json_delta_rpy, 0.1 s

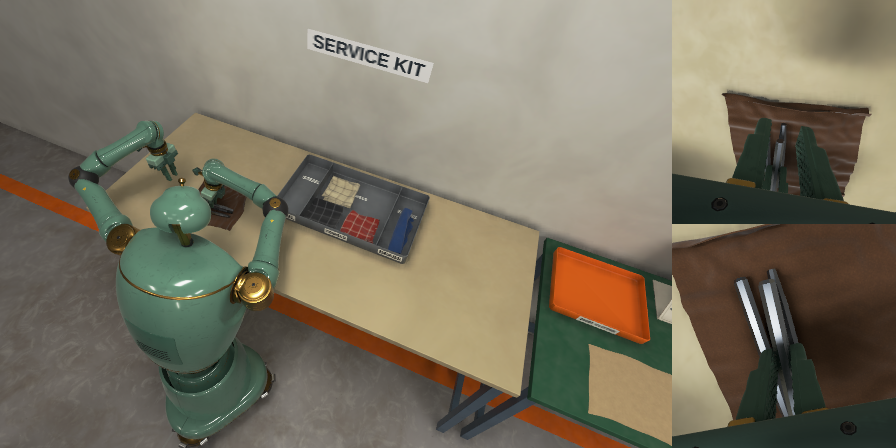R 491 168 48, -1 23 -97, 100 5 0, 13. L 481 328 152, -1 -13 -99, 100 -6 0, 23. Base. Camera -350 -621 1287, 60 17 -78, 36 -93 7

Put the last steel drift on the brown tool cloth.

{"right": {"position": {"x": -0.9, "y": 2.1, "z": -1.5}, "rotation": {"roll": -0.2, "pitch": 0.1, "yaw": 1.1}, "grip": 0.06}}
